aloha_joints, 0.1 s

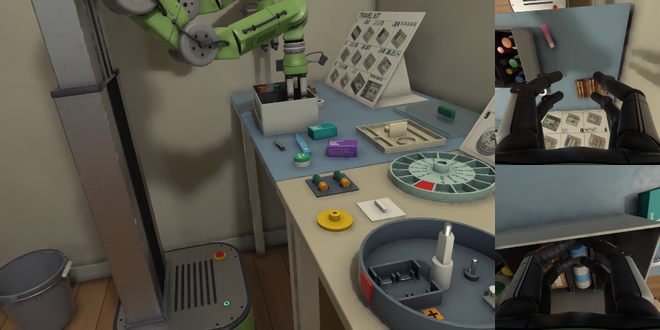R joints -26 -8 40 72 133 130 -100, 443 -23 855, 0 0 -100, -19 -98 0, 8, tips 19 -11 146, 18 13 147, -18 11 146, -18 -13 146. L joints 15 -30 88 56 62 -150 -47, 440 291 995, 0 -1 -100, 8 100 -1, 45, tips 19 30 147, 18 -30 146, -18 -31 146, -18 31 147. Torso joints 777. Base. Camera 167 -1030 1147, 10 91 -41, 98 -16 -11
[0.256, -0.529, 1.537, 0.973, 1.087, -2.622, -0.826, 0.35, 0.019, 0.030, 0.147, 0.018, -0.030, 0.146, -0.018, -0.031, 0.146, -0.018, 0.031, 0.147, -0.446, -0.135, 0.690, 1.248, 2.327, 2.267, -1.747, 0.07, 0.019, -0.011, 0.146, 0.018, 0.013, 0.147, -0.018, 0.011, 0.146, -0.018, -0.013, 0.146, 0.777, 0.000, 0.000, 0.000]

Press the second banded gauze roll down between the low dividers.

[0.256, -0.530, 1.537, 0.974, 1.087, -2.622, -0.826, 0.35, 0.019, 0.031, 0.147, 0.018, -0.030, 0.146, -0.018, -0.031, 0.146, -0.018, 0.031, 0.147, -0.447, -0.140, 0.707, 1.242, 2.319, 2.279, -1.807, 0.07, 0.019, -0.012, 0.146, 0.018, 0.013, 0.147, -0.018, 0.012, 0.147, -0.018, -0.013, 0.147, 0.777, 0.000, 0.000, 0.000]
